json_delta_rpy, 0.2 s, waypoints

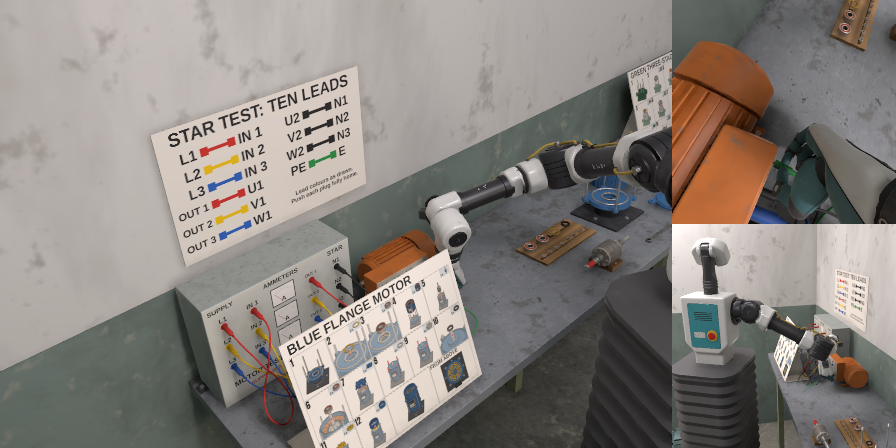R 341 -502 48, 59 -5 -81, -77 -32 -55, 0, tips 18 36 106, 19 55 108, 7 45 62, -10 43 56, -22 42 51. Base. Camera 763 639 1004, -15 -84 -52, -97 24 -9

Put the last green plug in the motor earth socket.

{"arm": {"position": {"x": 3.3, "y": -9.0, "z": 0.7}, "rotation": {"roll": -0.1, "pitch": 0.0, "yaw": -0.1}, "thumb": {"thumb_x": 4.1, "thumb_y": 18.8, "thumb_z": -11.1}, "index": {"index_x": 4.1, "index_y": -17.1, "index_z": -12.2}, "middle": {"middle_x": 0.0, "middle_y": -0.7, "middle_z": 0.6}, "ring": {"ring_x": -0.1, "ring_y": 0.3, "ring_z": -0.2}, "little": {"little_x": 0.8, "little_y": -0.8, "little_z": 0.7}}}
